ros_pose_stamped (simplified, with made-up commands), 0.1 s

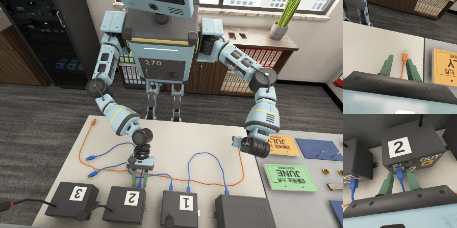R 711 -31 56, 73 0 -68, 0 -100 0, 36. L 443 443 64, -65 3 -76, 4 100 1, 36. Base. Camera 910 99 789, -64 -2 -77, -8 100 3
right_pose: {position: {x: 0.7107, y: -0.0312, z: 0.0560}, orientation: {x: 0.917, y: 0.000, z: 0.400, w: 0.001}}
right_gripper: {position: 0.0357}
left_pose: {position: {x: 0.4429, y: 0.4426, z: 0.0639}, orientation: {x: -0.018, y: -0.938, z: -0.009, w: 0.345}}
left_gripper: {position: 0.0357}
base: {forward: 0.0000, left: 0.0000, turn_left: 0.000}

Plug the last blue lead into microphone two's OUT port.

right_pose: {position: {x: 0.7028, y: -0.0311, z: 0.0655}, orientation: {x: 0.917, y: -0.008, z: 0.400, w: 0.004}}
left_pose: {position: {x: 0.4429, y: 0.4426, z: 0.0640}, orientation: {x: -0.018, y: -0.938, z: -0.009, w: 0.345}}
base: {forward: 0.0002, left: 0.0000, turn_left: 0.000}
